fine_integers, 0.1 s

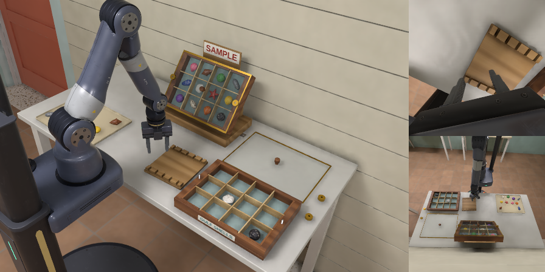R 366 -60 887, 1 0 -100, 76 -66 0, 58. Base. Camera -460 -880 1840, 64 47 -61, 61 -79 3
36593,-6046,88686,28553,13022,71,5760,0,0,0

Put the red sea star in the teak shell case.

36406,-367,88648,28542,13255,156,5760,7,2,0
